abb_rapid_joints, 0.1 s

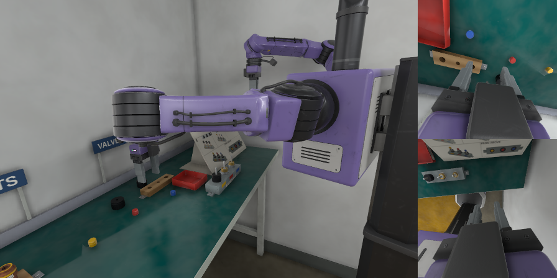R joints 138 43 66 100 -16 -117 67, 460 -180 348, 0 0 -100, 39 -92 0, 31. L joints 101 63 71 93 -56 -97 -99, 528 358 106, 0 -1 -100, -39 92 -1, 64. Torso joints 711. Base. Camera -122 651 419, 71 -65 -27, -68 -73 -5
T_ROB_R: MoveAbsJ [138.0,43.1,65.8,100.3,-16.4,-116.5,67.4], vmax, fine, tool0;
T_ROB_R: g_MoveTo 31.1;
T_ROB_L: MoveAbsJ [100.6,63.4,71.5,93.3,-55.9,-96.7,-99.2], vmax, fine, tool0;
T_ROB_L: g_MoveTo 64.3;
Set_torso [711.3];
Set_base [0.0,0.0,0.0];

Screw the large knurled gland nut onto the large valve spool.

T_ROB_L: MoveAbsJ [100.1,60.8,68.6,80.3,-54.9,-93.6,-87.8], vmax, fine, tool0;
